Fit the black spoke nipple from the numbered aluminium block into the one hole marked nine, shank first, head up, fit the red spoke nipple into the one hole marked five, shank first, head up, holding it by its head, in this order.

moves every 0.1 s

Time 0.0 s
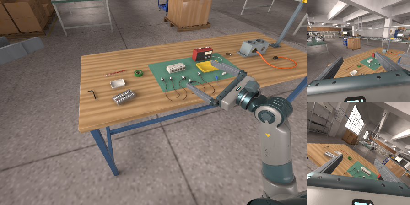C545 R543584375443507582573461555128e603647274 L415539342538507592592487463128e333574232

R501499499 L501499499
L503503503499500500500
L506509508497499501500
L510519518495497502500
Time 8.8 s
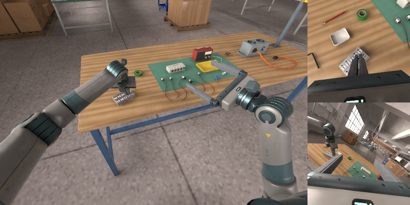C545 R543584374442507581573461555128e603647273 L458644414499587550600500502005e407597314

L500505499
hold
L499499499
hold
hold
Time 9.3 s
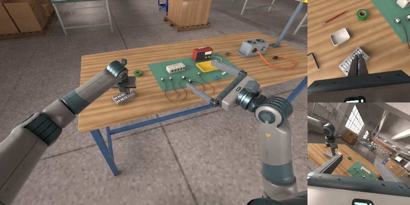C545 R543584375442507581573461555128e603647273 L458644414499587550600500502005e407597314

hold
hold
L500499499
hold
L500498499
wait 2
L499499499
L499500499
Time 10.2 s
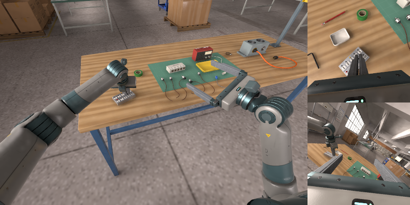C545 R543584374442507581573461555128e603647273 L458644414499587550600500502005e407597314

L499502499
L500503499
L500504498
L499504499
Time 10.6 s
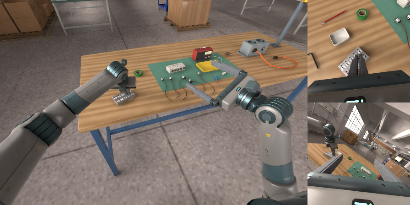C545 R543584374442507581573461555128e603647273 L458645414499587550600500502005e407597314

hold
L499501499
hold
hold
L499501499500500500510
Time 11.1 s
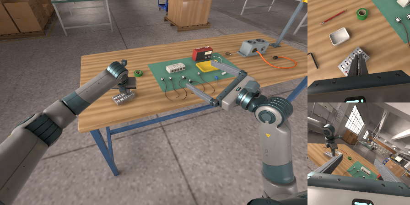C545 R543584375442507581573461555128e603647273 L458645414499587550600500502005e407597314

L499501499500500500509
hold
hold
L499497499
L499491499
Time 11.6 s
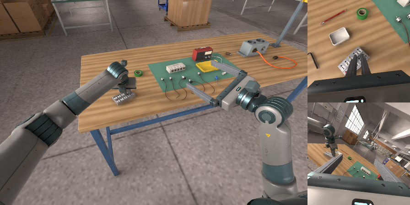C545 R543584374442507581573461555128e603647273 L458646414499587550600500502014e407598314

L496485496
L489479490
L479481482
L468487473500501500500
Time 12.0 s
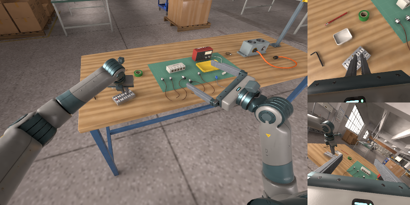C545 R543584374442507581573461555128e603647273 L454640411499587550600500502014e403596313

L463496470
L467504473
L476509480
L487510488
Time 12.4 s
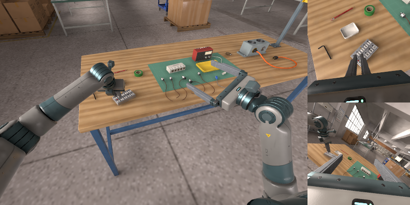C545 R543584374442507581573461555128e603647273 L445641404499587550600500501014e392598307

L494508494
L497505497
hold
hold
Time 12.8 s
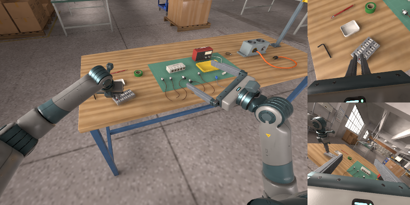C545 R543584374442507581573461555128e603647273 L444643403499587550600500501014e390600305

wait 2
L500501499
L500503499
L500505499
L500505499
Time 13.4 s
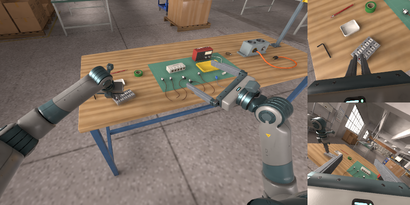C545 R543584374442507581573461555128e603647273 L444644403499587550600500501014e390600305

hold
hold
hold
L499499499500500500486
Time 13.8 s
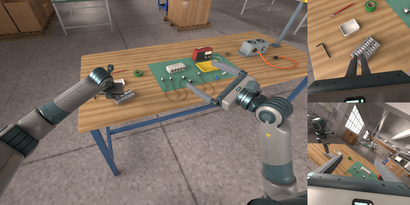C545 R543584374442507581573461555128e603647273 L444645403499587550600500501014e391600305

hold
hold
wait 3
L499496499
L499493499
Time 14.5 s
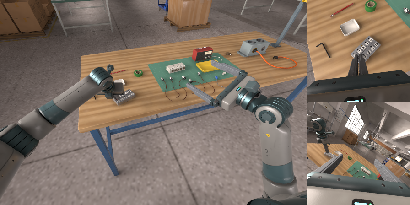C545 R543584374442507581573461555128e603647273 L444645403499587550600500501005e391600305

L499488499
L501486500
L507485510
L515486522
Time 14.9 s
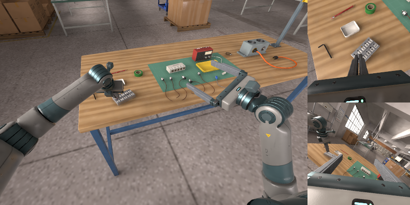C545 R543584374442507581573461555128e603647273 L445642404499587550600500501005e391598306

L521489533
L525493538
L526497539
L525501538
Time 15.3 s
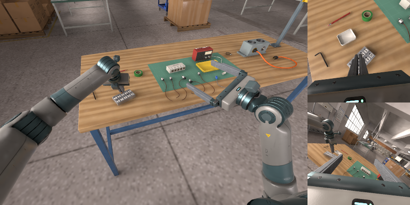C545 R543584374443507582574461555128e603647273 L451639415499587549600500501005e402594314

L521504532
L515507523
L509508514
L504508506
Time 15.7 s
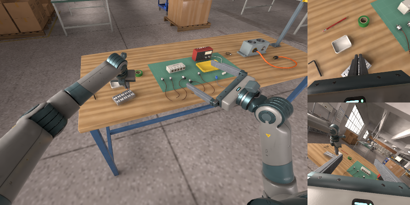C545 R543584374443507582574461555128e603647273 L457641423499587549600501501005e413591318

L501506501
L500503499
hold
hold
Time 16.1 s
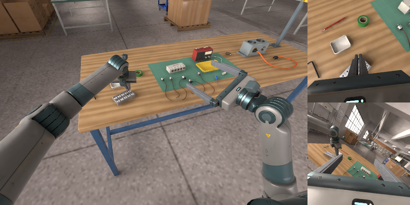C545 R543584374442507581573461555128e603647273 L458643424499587550600500501005e414591318

hold
L499500499
hold
L499502499
L500502499
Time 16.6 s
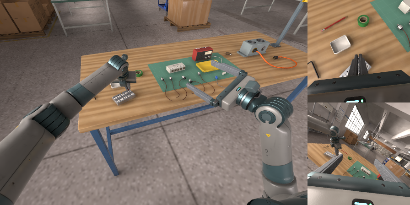C545 R543584374442507581573461555128e603647273 L457644424499587550600500501005e414592318

L500503499
L500503499
L499503499
L499504499
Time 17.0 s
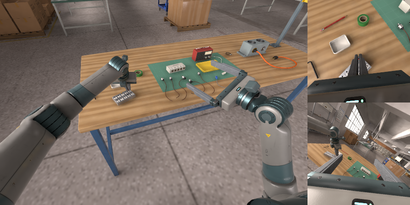C545 R543584374442507581573461555128e603647273 L458645424499587550600500501005e414592318

hold
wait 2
L499500499500500500510
L499500499500500500509
hold
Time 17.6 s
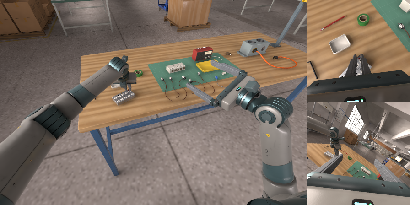C545 R543584374442507581573461555128e603647273 L457646424499587550600501501014e414592318

hold
L500495498
L500489499
L500481498502500499500
L499473496505500499500
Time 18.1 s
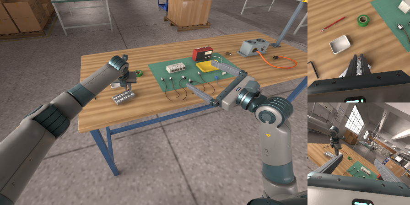C545 R543584374442507581573461555128e603647273 L458643424499587550600500501014e414592318

L499466490508500500529
L499460482512500500500
L499457473514500500540
L500457466515500500529e464512482
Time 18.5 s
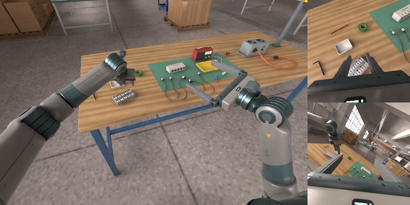C545 R543584374442507581573461555128e603647273 L458632420499581559600500501069e405592315

L500461465514500500531
L500469468511500500500
L500478476508500500500
hold
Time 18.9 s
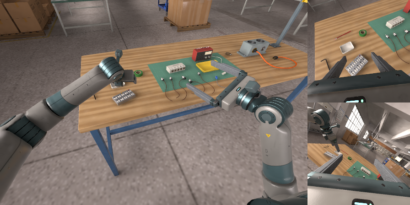C545 R543584374442507581573461555128e603647273 L458622411499572569600500501100e396595310

L500494493
hold
hold
hold
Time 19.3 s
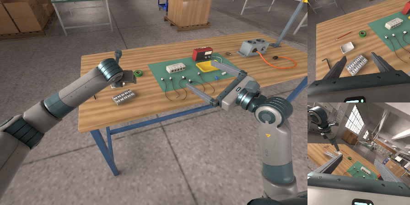C545 R543584374442507581573461555128e603647273 L458621409499571571600500501100e395596310

hold
hold
hold
hold
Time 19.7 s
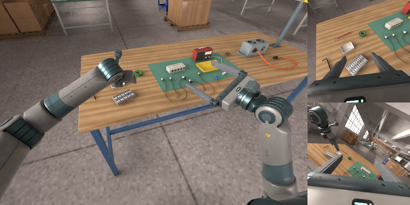C545 R543584374442507581573461555128e603647273 L458620409499571570600500501100e395596310

hold
hold
hold
hold
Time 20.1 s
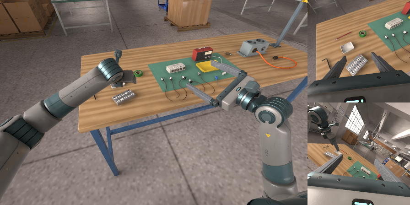C545 R543584374442507581573461555128e603647273 L458620409499571570600500501100e395596310

done
